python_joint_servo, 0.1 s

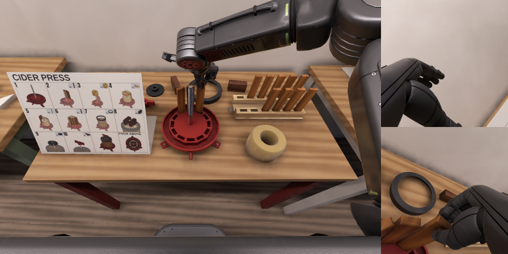R joints 115 10 -123 91 78 -73 112, 576 -37 208, 1 0 -100, 87 -50 1, 7, tips 13 30 105, 20 50 105, 5 50 105, -9 36 47, -18 35 43. L joints 84 106 -63 114 127 -36 -26, 450 404 419, 55 -27 -79, -71 34 -62, 81, tips 13 10 103, 18 -89 104, 3 -90 105, -11 -90 102, -24 -88 86. Torso joints 686. Base. Head 0 54. Camera 126 2 586, 58 0 -81, 0 -100 0
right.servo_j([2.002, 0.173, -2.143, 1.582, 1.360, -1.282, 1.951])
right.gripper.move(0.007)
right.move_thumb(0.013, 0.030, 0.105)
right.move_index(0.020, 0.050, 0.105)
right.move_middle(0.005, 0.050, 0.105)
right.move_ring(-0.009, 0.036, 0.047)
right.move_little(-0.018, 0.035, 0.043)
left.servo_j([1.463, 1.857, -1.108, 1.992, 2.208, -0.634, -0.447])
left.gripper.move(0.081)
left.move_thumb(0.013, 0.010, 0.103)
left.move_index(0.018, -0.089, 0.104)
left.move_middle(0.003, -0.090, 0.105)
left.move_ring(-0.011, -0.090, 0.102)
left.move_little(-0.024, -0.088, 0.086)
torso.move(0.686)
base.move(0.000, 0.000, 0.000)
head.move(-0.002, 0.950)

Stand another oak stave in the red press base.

right.servo_j([1.995, 0.176, -2.148, 1.580, 1.351, -1.273, 1.944])
right.gripper.move(0.000)
right.move_thumb(0.015, 0.043, 0.100)
right.move_index(0.019, 0.043, 0.104)
right.move_middle(0.005, 0.044, 0.103)
right.move_ring(-0.009, 0.036, 0.046)
